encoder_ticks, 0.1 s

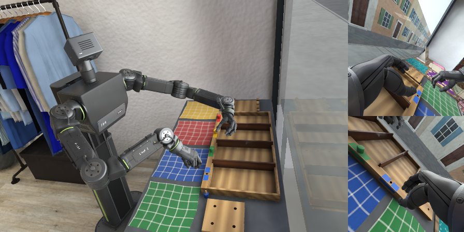R joints 61 25 -72 99 38 -72 48, 550 -9 119, -1 0 -100, 93 38 0, 22, tips 13 23 104, 20 57 105, 5 57 105, -8 34 55, -18 33 49. L joints 56 42 -59 52 147 -62 -22, 615 200 176, -27 -90 -34, -94 32 -11, 46, tips 13 -10 105, 20 -69 105, 5 -69 105, -8 -34 55, -18 -33 50. Torso joints 740. Base. Camera 991 -697 844, -50 71 -49, 85 50 -15
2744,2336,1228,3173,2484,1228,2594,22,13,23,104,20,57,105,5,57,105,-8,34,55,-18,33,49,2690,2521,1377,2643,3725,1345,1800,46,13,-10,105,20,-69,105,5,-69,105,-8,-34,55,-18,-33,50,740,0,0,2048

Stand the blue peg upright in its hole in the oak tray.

2751,2325,1238,3118,2461,1217,2629,24,13,22,104,20,58,105,5,57,105,-8,33,56,-18,33,50,2646,2494,1436,2661,3710,1406,1887,45,12,-11,105,20,-68,105,5,-68,106,-8,-34,56,-18,-33,51,740,0,0,2048
